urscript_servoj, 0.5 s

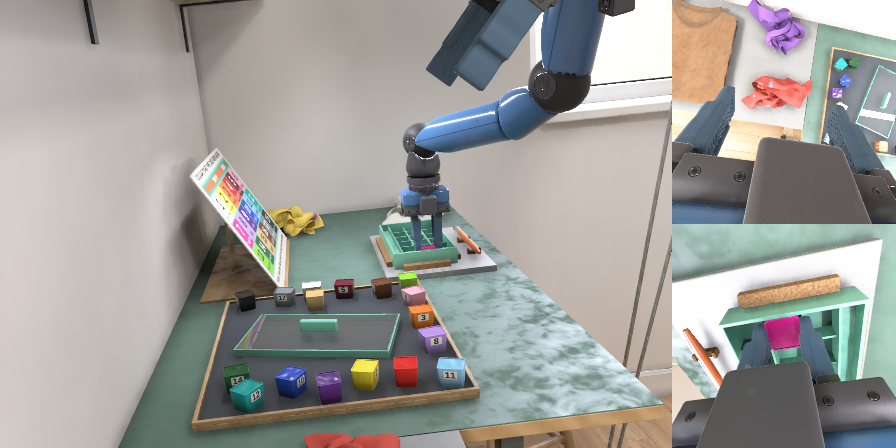R joints 63 6 72 0 -77 -141, 252 -553 55, 0 -1 -100, 98 -21 0, 31. L joints -11 3 139 0 -103 0, 495 131 438, 63 -13 -77, -20 -98 0, 94. Torso joints 845. Camera 750 650 457, -24 -94 -25, -96 27 -10
servoj([1.0966, 0.1006, 1.2559, -0.0063, -1.3466, -2.4555]) # right
rq_move(170) # right
servoj([-0.2001, 0.0580, 2.4326, -0.0001, -1.7928, -0.0002]) # left
rq_move(0) # left
set_torso([0.845])

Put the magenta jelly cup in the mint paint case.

servoj([1.0966, 0.1008, 1.2537, -0.0063, -1.3449, -2.4557]) # right
rq_move(129) # right
